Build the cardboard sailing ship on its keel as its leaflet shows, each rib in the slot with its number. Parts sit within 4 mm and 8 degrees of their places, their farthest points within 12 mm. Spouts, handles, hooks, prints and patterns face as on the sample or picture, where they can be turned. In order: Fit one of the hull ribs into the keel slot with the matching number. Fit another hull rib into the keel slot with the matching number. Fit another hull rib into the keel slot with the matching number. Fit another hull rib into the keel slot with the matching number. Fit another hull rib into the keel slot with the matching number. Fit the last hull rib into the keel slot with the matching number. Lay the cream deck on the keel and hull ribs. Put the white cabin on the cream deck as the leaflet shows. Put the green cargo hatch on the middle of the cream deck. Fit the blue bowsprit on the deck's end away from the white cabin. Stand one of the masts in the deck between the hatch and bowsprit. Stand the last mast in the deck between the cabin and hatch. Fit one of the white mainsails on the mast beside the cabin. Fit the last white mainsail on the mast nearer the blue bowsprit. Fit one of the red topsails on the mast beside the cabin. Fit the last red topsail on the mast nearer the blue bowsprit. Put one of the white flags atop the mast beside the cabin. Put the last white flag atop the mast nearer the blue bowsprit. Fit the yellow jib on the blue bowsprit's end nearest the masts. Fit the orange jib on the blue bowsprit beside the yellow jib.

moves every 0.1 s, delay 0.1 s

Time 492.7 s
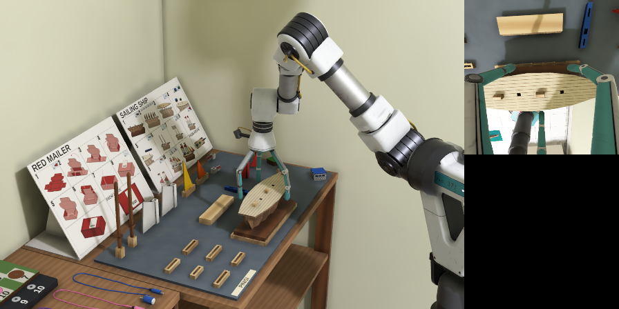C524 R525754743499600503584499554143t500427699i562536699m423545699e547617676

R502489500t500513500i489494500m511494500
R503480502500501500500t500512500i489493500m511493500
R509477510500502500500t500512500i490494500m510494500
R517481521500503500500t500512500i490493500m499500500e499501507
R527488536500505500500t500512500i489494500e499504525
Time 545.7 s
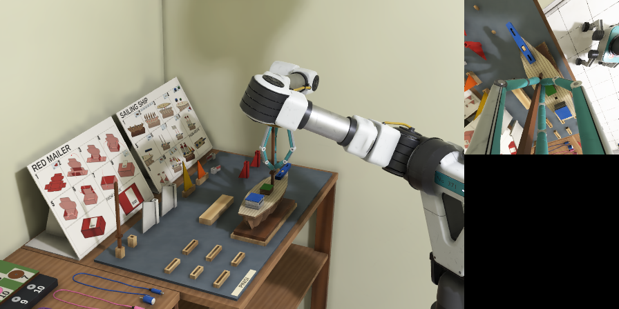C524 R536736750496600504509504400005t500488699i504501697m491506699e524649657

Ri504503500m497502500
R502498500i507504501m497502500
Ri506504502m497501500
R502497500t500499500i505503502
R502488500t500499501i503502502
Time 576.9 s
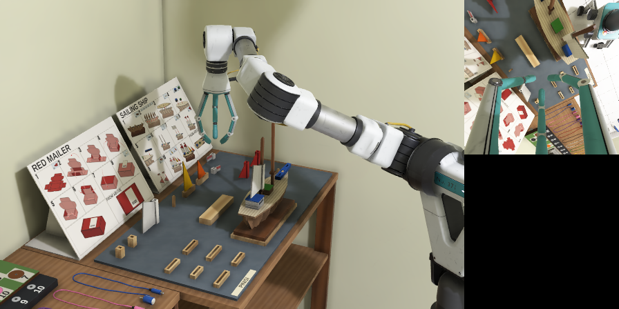C524 R489708731499600499506499400030t500478699i519511700m481511700e528645646

R452549504500500500500
R452549504
R452549504500499500500
R452549503
R452549503
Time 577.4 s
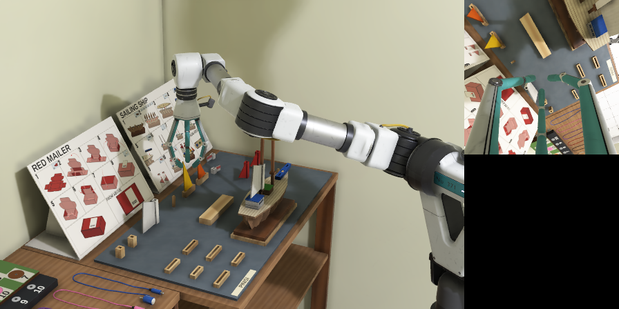C524 R469728733500600499506499400030t500478699i519511700m481511700e520658655

R453549503
R457544503500500500500
R465536502
R476524501
R488513500
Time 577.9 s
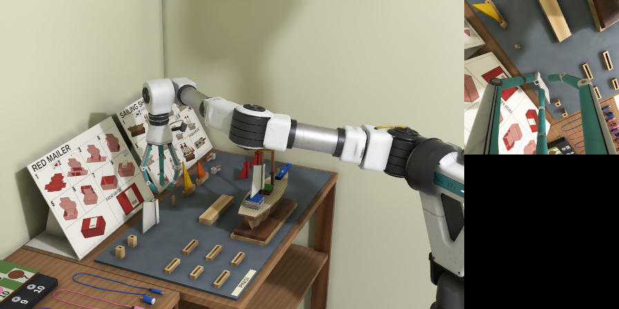C524 R450748734501600500507499400030t500478699i519511700m481511700e516672669

hold
hold
R502498499
hold
R502499499
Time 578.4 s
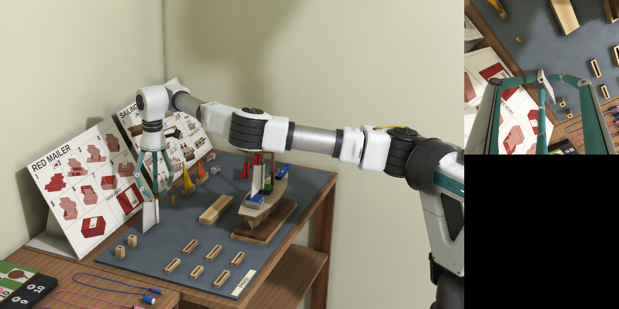C524 R446752734501600499507499400030t500478699i519511700m481511700e516675672

R501505500501500501500
R500513500
R500518500501500501500
R500520500t500503500i498499500m502499500
R502517500t500505499i494496498m506496498
R502512500t500502500i498499500m502499500
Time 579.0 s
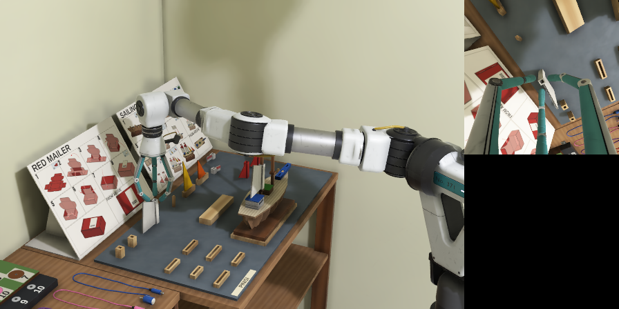C524 R445757735500600500507500400029t500479699i518511700m482511700e516678672

R502507500
hold
R502500499
Rt500503500i497498500m503498500
Rt500505500i495497500m505497500
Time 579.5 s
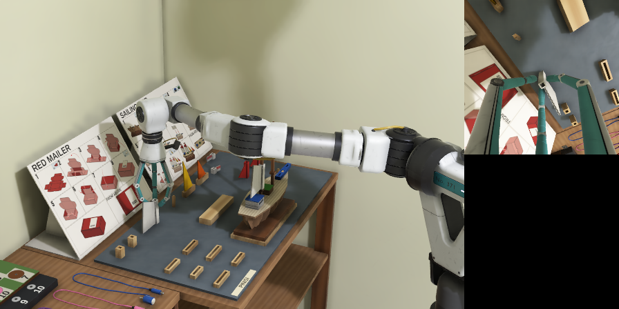C524 R445761735500600501507501400024t500481699i516509700m484509700e516680672

Rt500505500
Rt500501500i499499500m501499500
Rt500506497i491495496m509495496
Rt500513495i482490492m518489492
R502497499t500518493i476487489m524486489
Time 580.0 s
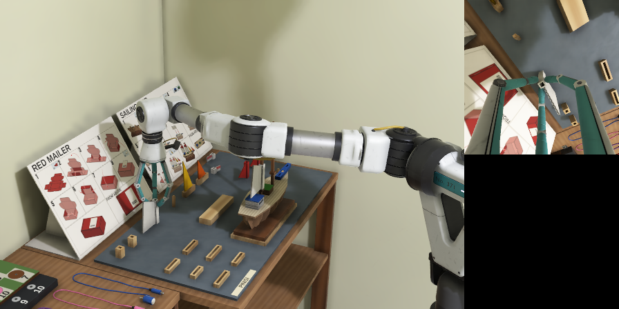C524 R445761735500600501507501400015t500486699i512507699m488507700e516680672

R503489499i478488490
R502478499
R502460499m523485489
R503445500
R508435500
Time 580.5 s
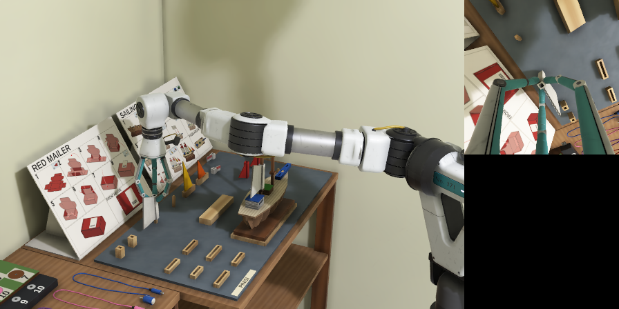C524 R445755735500600500507500400011t500488698i509505698m489507699e516677672

R515432501
R526435503
R535439505
R543444508i479490491m522484489
R548447509
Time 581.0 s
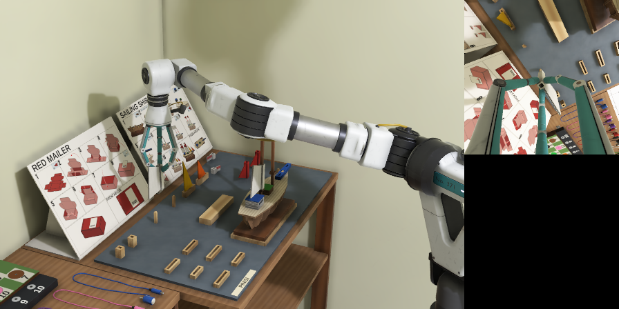C524 R451730736499600501507501400011t500488698i509505698m489507699e518663669

R550449509
R551449509499499499500
R551449509
R551449509
R551449509
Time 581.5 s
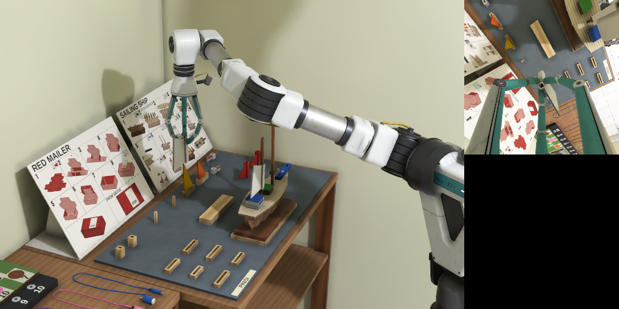C524 R471709739499600500508500400011t500488698i509505698m489507699e523649662

R551449509
R551450509
R553453510e521464506
R557462510e525460506
R562471511500499499500e525464504
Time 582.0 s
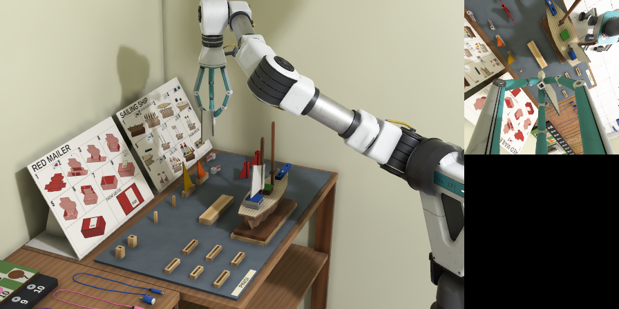C524 R491689743499600500508500400011t500488698i509505698m489507699e530636661

R567483512e520473503
R568491513500499499500
R568497513
R565499513m522483489
R553499510499500499500
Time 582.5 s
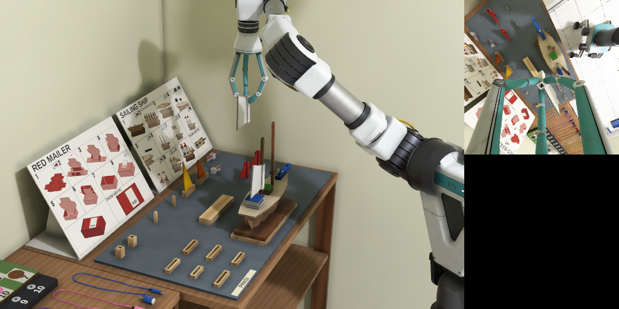C524 R516682748500600499509499400011t500488698i509505698m489507699e540624659

R539499507
R523499504
hold
R505499500i481491492
hold
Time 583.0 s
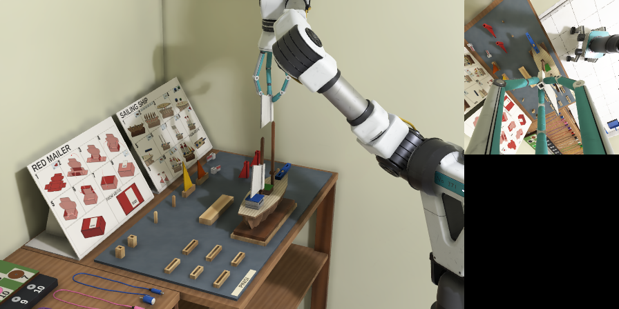C524 R531682751500600498509498400011t500488698i509505698m488506699e543620660

hold
R506499499500500501500
R509499498500499502500
R510503498500500503500
R509506499
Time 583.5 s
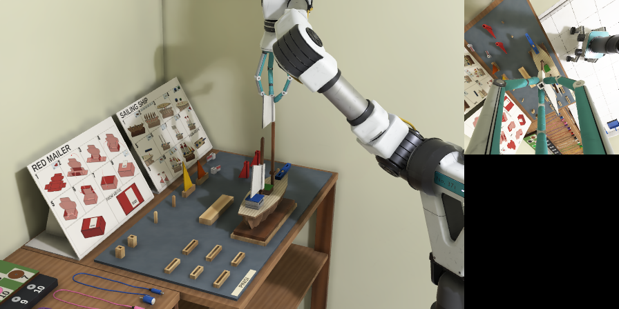C524 R533682751499600498509498400011t500488698i509505698m488506699e543620660

R506508499
R503507499
R502506499
R502505500
R502505500
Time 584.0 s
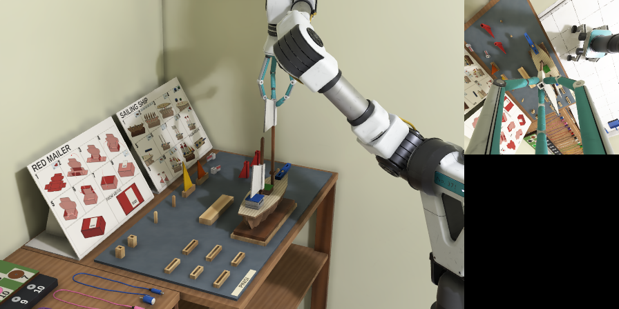C524 R534686750498600498509498400011t500488698i509505698m488506699e543620659

R502506500
R502509499
R503512499
R503517499
R503523500t499516495i482491492m523483488
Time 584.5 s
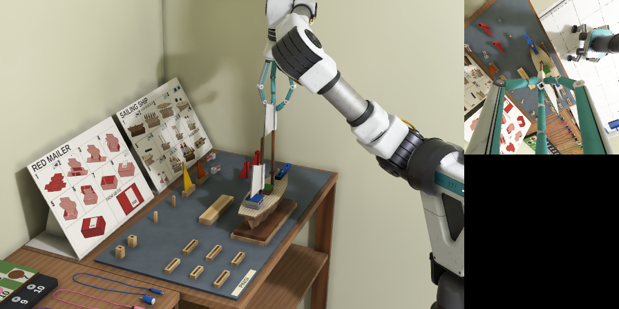C524 R534690750498600498509498400011t500488698i509505698m488506699e542621659

R503533500500500501500
R503543500
R504550499501501501500e489512504
R504553499
R504553499501501501500
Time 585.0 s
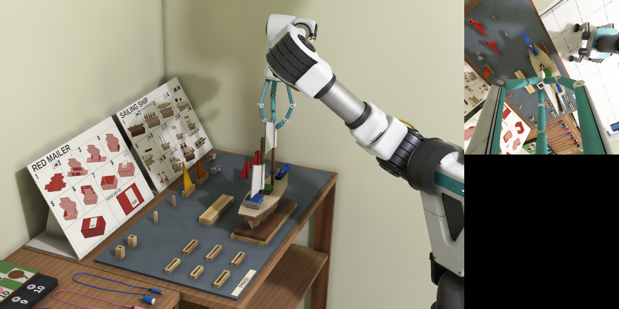C524 R535705750497600499508499400011t500487698i509505698m488506699e539624659

R504551500
R503544500
R503534500t499516494i483491493m524484488
R503524499500501501500
R502516500
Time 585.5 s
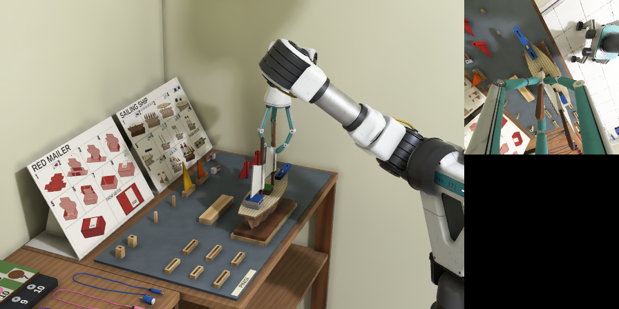C524 R535724751497600499508499400011t500488698i509505698m489506699e535629661

hold
hold
hold
R502502499
hold
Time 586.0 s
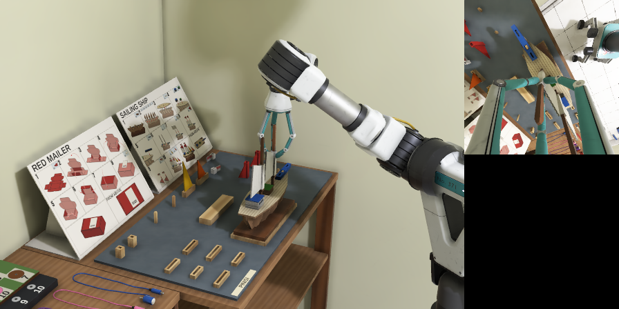C524 R535727751496600499507499400011t500488698i509505698m489506699e535629662

hold
Rt499516494i483492493m523483488
R501500500t499516494
R501499500t499516495
R501498500t499509497i491495497m513490494
Rt500501500i499500500m501499500
Rt500499500i501500500m499500500
Rt500499500i501501500m499501500
Rt500498500i501501500m499501500
Ri501501500m499501500
Rt500498500
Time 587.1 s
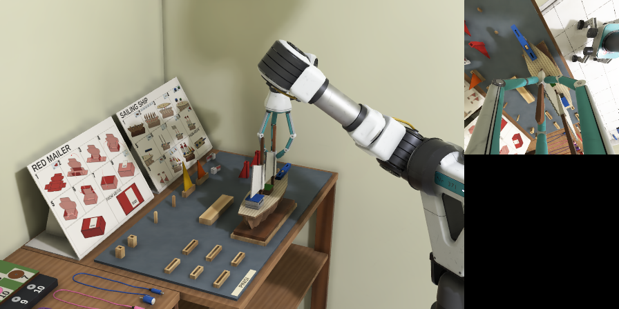C524 R535727751496600499507499400016t500485698i511507699m486508699e535629662

Rt500500499
R502494499t500499500i503502500m499501500
R502485499t500498501i504502500m498501500
R502470499t500495501i506503500m496502500
R501452500i505502501
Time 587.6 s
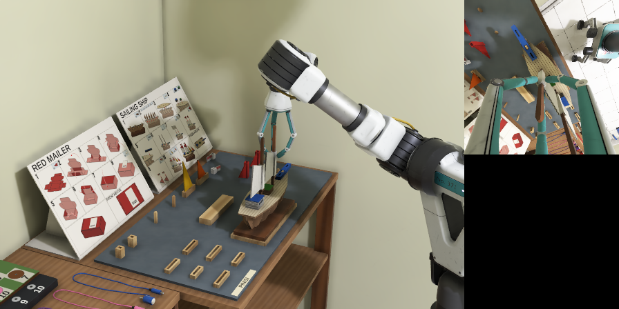C524 R535726751496600499507499400021t500483699i514508699m485509699e535629661

R502439499t500497500
R502433499
R501439503i500501500
R498456511500500499500
R495480523
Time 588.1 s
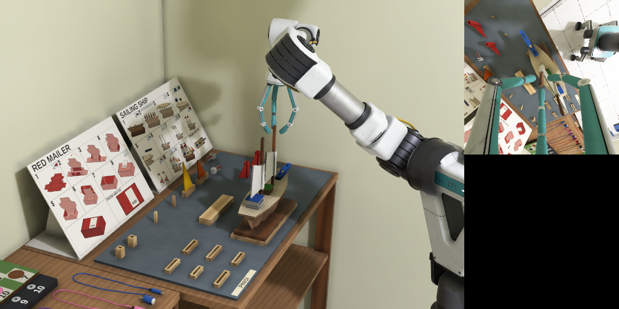C524 R535704751496600499507500400030t500479699i519511700m482511699e539624658

R490506537500500499500e494505541
R488526546
R486540550
R487547549
R487549549501500500500
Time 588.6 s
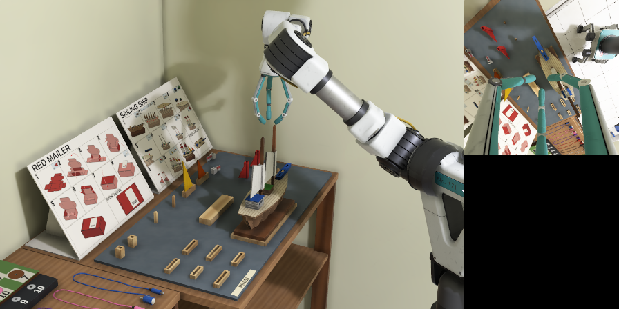C524 R531705765497600499507499400030t500478699i519511700m482511699e538626673

R487549548501500499500
R487549548
R487549548
R487549547501500500500
R487549548
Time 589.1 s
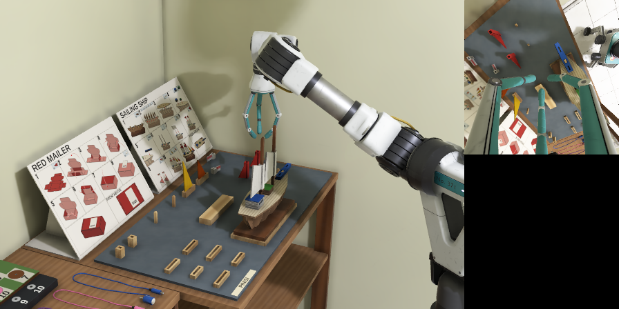C524 R525726785499600499507499400030t500478699i519511700m482511699e534637694

R487549548
R487549548501501500500
R488549548
R489546544
R491538536501500500500
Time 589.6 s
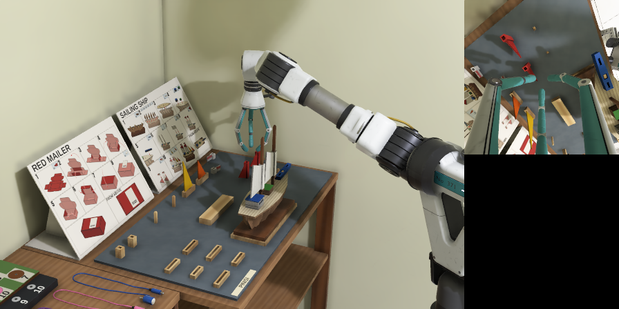C524 R519746805500600499507499400030t500478699i519511700m482511699e536653715

R494527526
R497514514
hold
R501500500501500501500
R502498499
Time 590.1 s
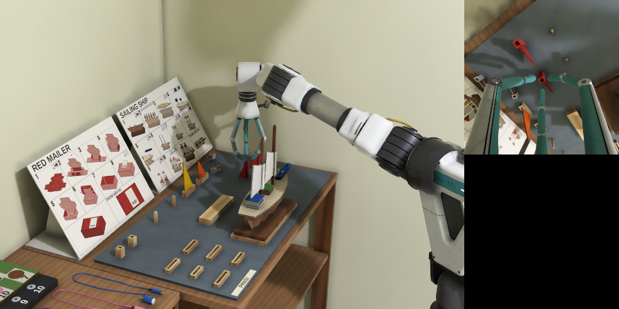C524 R516758816501600500507500400030t500478699i519511700m482511699e540664727

hold
R502499499
R501505498
R500511497
R501517498
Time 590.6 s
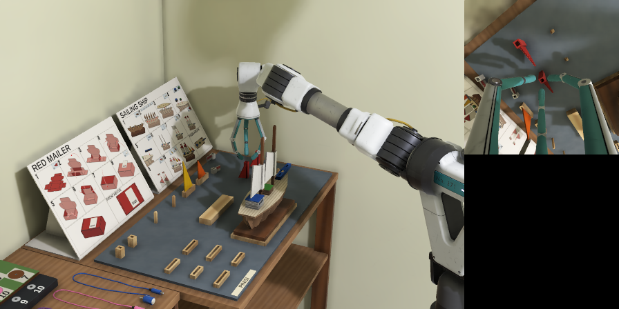C524 R516758816500600500507500400030t500478699i519511700m482511699e540663727

R501518499t500501500i498498500m502499500
R502516499i497498499m503498499
R502512499t500506498i491494497m509495497
R502507499t500499500i499500500m500500501
Rt500504499i495497499m505497499
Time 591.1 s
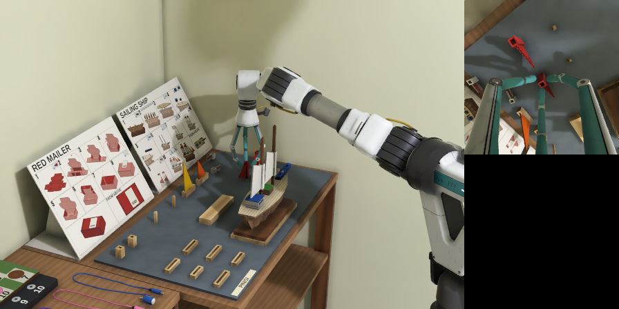C524 R516765815500600500507500400022t500481699i514508698m486508698e540666728

Rt500509498i489494496m511494496
Rt500511497i487492495m514492495
Rt500509497i487492495m514492495
R502497499t500509497i486492495m515491494
R501489499
